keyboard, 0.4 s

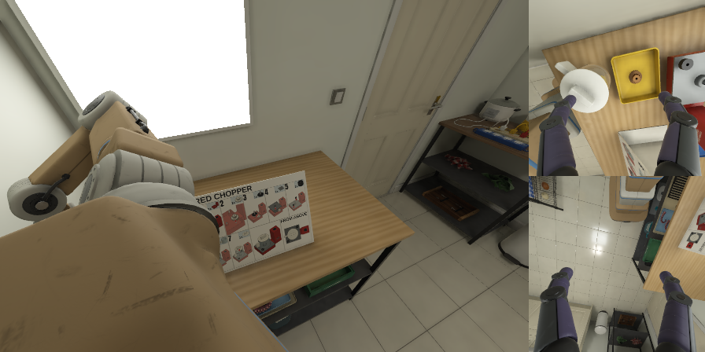R 409 162 11, 0 100 0, -54 0 84, 126, tips 0 -74 146, 0 74 147. L -417 572 243, 0 100 0, -20 0 98, 125, tips 0 71 146, 0 -70 147. Base. Head 57 40. Camera 721, 0 65 76, 100 0 0

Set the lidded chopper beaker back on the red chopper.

L> d21 f10 s52 q34
